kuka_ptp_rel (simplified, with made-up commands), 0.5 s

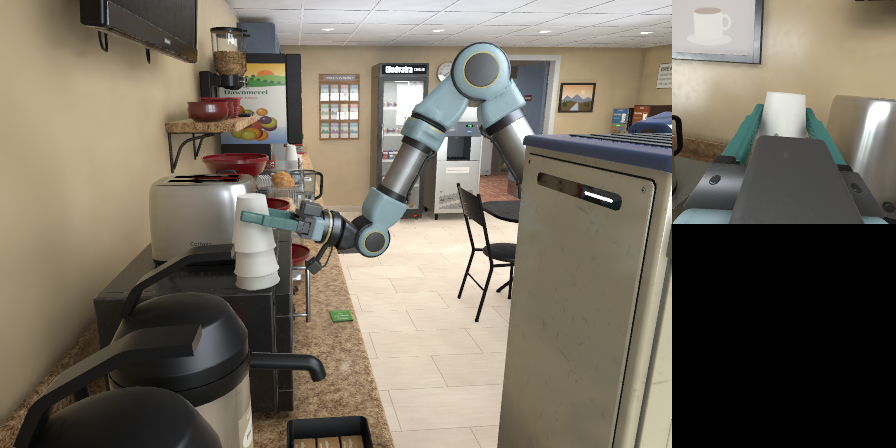R joints 34 26 22 129 -28 -78 4, 770 -190 1310, 95 19 26, 20 -98 0, 59. Torso joints 781. Camera 681 650 1502, -8 -96 -25, -100 9 0

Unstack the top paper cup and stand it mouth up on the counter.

PTP_REL {A1 0.05, A2 -0.29, A3 0.04, A4 -0.04, A5 0.03, A6 0.31, A7 0.23}
GRIP(58.0)
